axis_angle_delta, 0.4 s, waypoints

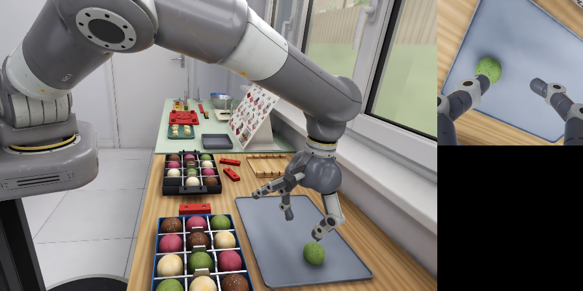R 581 -306 91, -1 2 -100, -21 98 2, 53, tips 0 -39 176, 30 124 157, 0 37 178, -30 125 157. Base. Camera 182 -659 462, 40 84 -37, 91 -42 5

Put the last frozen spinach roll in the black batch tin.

position: 1.6 -3.6 -1.3; rotation: -0.08 -0.07 0.99 6.2; gripper: 5.4; thumb: 0.0 0.0 0.0; index: 0.0 0.0 0.0; middle: 0.0 0.0 0.0; ring: 0.0 0.0 0.0
base: 0.0 0.0 0.0
